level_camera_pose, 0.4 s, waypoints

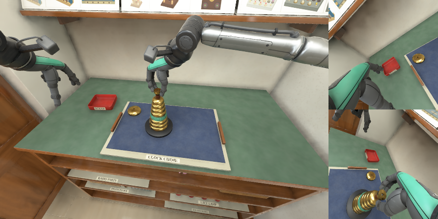R -21 266 392, 0 100 -1, -67 1 74, 28, tips 16 25 124, 24 69 125, 6 69 125, -10 40 61, -21 39 55. L -324 249 359, -1 100 0, 5 0 -100, 96, tips 15 12 123, 24 -105 124, 6 -106 125, -10 -40 66, -21 -39 60. Base. Camera 483, 0 68 74, 100 -1 0
R495567348500600499433501574028t500500500i500500500m500500500r500500500l500500500 L419562340499600500505500400096t500500500i500500500m500500500r500500500l500500500 B500500500

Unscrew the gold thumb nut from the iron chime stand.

R494567348500600499517501598031t500499500i500501500m500501500r500500504l500500503 Lr500500501
